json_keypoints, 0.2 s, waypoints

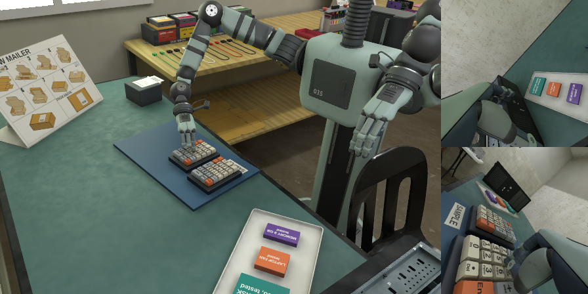R 488 -230 54, 12 33 -94, 53 77 34, 0, tips 18 37 68, 15 39 104, 5 37 62, -9 33 56. L 438 281 310, 0 0 -100, -100 0 0, 81, tips 13 10 103, 18 -89 104, 3 -89 105, -11 -90 102. Base. Camera 1069 533 686, -57 -62 -55, -74 67 2
{"right": {"points": [473.9, -268.8, 166.8, 483.0, -237.2, 51.0, 493.7, -221.8, 57.8], "thumb": [17.7, 37.2, 67.6], "index": [14.8, 38.7, 104.1], "middle": [5.2, 36.8, 62.2], "ring": [-8.6, 33.5, 56.0]}, "left": {"points": [437.7, 280.7, 430.4, 387.5, 280.8, 310.3, 488.1, 280.7, 310.4], "thumb": [12.6, 10.3, 103.3], "index": [17.8, -89.0, 104.3], "middle": [3.4, -89.5, 105.3], "ring": [-10.6, -90.1, 102.1]}, "base": [0.0, 0.0, 0.000]}

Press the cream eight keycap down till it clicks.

{"right": {"points": [472.5, -270.2, 147.0, 479.7, -239.8, 30.7, 490.6, -224.3, 37.2], "thumb": [18.1, 37.0, 67.5], "index": [14.2, 40.9, 104.9], "middle": [5.2, 36.8, 62.1], "ring": [-8.6, 33.2, 56.2]}, "left": {"points": [438.9, 280.4, 429.5, 388.5, 280.5, 309.6, 489.1, 280.5, 309.4]}, "base": [-0.1, 0.0, 0.000]}
